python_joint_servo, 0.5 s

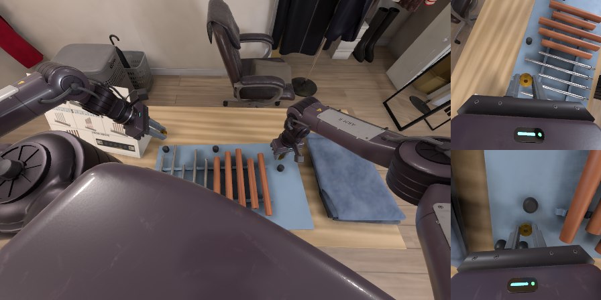R joints 81 -4 -118 53 -63 8 -72, 531 13 31, 0 0 -100, -69 72 0, 25. L joints 97 126 -105 126 -64 12 46, 301 412 194, 35 -36 -87, -71 -71 0, 25. Torso joints 718. Base. Head 31 60. Camera 112 38 692, 43 25 -87, 51 -86 0
right.servo_j([1.411, -0.065, -2.051, 0.929, -1.092, 0.139, -1.263])
right.gripper.move(0.025)
left.servo_j([1.697, 2.192, -1.836, 2.195, -1.109, 0.217, 0.800])
left.gripper.move(0.025)
torso.move(0.718)
base.move(0.000, 0.000, 0.000)
head.move(0.540, 1.048)

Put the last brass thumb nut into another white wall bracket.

right.servo_j([1.605, 0.145, -2.092, 1.249, -1.087, 0.195, -1.595])
right.gripper.move(0.001)
left.servo_j([1.698, 2.194, -1.834, 2.197, -1.110, 0.217, 0.802])
left.gripper.move(0.001)
head.move(0.539, 1.048)
